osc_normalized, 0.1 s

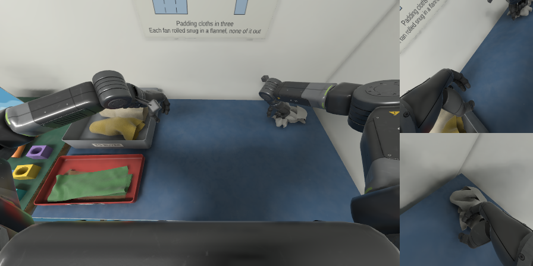R 567 -388 804, 5 0 -100, 8 -100 1, 28, tips 15 26 125, 24 68 125, 7 69 126, -10 40 66, -21 39 59. L 440 152 952, -1 0 -100, -90 43 0, 31, tips 15 -24 124, 24 -70 125, 6 -70 125, -10 -40 66, -21 -39 59. Base. Head 0 55. Camera 81 0 1378, 54 0 -84, 0 -100 0

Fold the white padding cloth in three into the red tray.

[-0.001, 0.002, 0.027, 0.000, 0.000, 0.000, 0.40, 0.000, 0.000, 0.000, 0.000, 0.000, 0.000, 0.000, -0.010, 0.001, 0.000, 0.000, 0.000, 0.000, 0.000, 0.000, 0.000, 0.000, 0.000, 0.000, 0.000, 0.000, 0.35, 0.000, 0.000, 0.000, 0.000, 0.000, 0.000, 0.000, 0.000, 0.000, 0.000, 0.000, 0.000, 0.000, 0.000, 0.000, 0.000, 0.000, 0.000, 0.000, 0.000]
